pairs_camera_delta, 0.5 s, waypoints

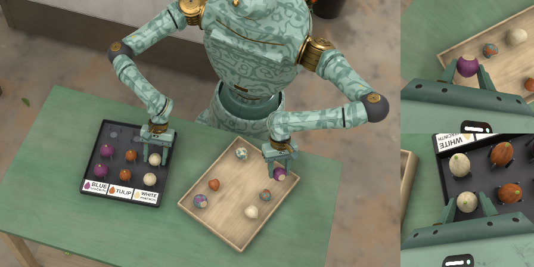R -159 92 1951, -12 88 47, -98 -17 8, 54. L 269 134 1896, 5 81 59, -98 16 -13, 47. Base. Camera 1739, 3 -53 -85

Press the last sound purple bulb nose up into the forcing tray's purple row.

R: position x=+0 y=-7 z=-11 rotation rx=+0.1 ry=+0.1 rz=+0.0 | L: position x=-5 y=-7 z=-10 rotation rx=+0.0 ry=+0.1 rz=+0.0 grip=-6 | base forward=+0 left=+0 turn_left=+0.0
